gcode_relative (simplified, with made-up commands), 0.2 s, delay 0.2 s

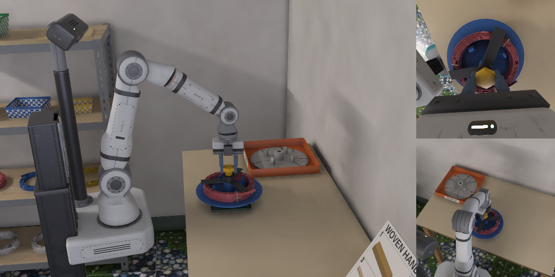R 474 1 134, 0 0 -100, 97 -26 0, 38. Base. Camera 45 -1660 1002, 19 90 -40, 97 -23 -4

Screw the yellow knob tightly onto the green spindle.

G91 G1 X0.3 Y-0.1 Z-0.2 A0.0 B0.0 C-14.6 S51.4
